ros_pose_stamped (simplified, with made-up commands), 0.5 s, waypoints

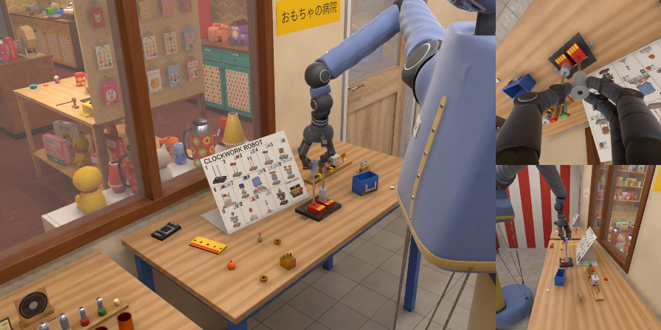R 351 -644 223, 6 -23 -97, 99 15 3, 19, tips 0 -21 176, 15 22 177, -15 20 178. Base. Camera 454 1033 1000, 8 -90 -42, -100 -7 -5
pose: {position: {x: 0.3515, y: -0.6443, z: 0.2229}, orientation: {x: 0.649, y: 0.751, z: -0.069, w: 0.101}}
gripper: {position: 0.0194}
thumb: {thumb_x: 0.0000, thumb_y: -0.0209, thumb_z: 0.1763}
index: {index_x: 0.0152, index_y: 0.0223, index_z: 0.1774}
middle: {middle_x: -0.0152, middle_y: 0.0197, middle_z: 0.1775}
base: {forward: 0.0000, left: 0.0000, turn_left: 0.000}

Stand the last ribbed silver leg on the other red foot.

pose: {position: {x: 0.3519, y: -0.6434, z: 0.1451}, orientation: {x: 0.649, y: 0.751, z: -0.069, w: 0.101}}
gripper: {position: 0.0050}
thumb: {thumb_x: 0.0000, thumb_y: -0.0017, thumb_z: 0.1688}
index: {index_x: 0.0152, index_y: 0.0050, index_z: 0.1709}
middle: {middle_x: -0.0152, middle_y: 0.0049, middle_z: 0.1720}
base: {forward: 0.0001, left: 0.0000, turn_left: 0.000}
